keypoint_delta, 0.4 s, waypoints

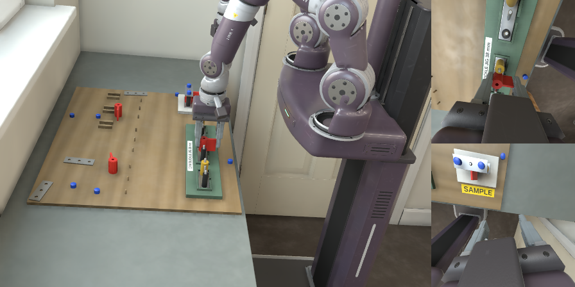R 86 614 1557, 0 100 -1, -38 1 93, 68. L 52 689 1148, 1 100 0, 100 -1 6, 44. Base. Camera 759, 5 52 85, 99 -11 0

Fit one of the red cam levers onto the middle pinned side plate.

R500500500 L500516499490501501510501501 B500500500
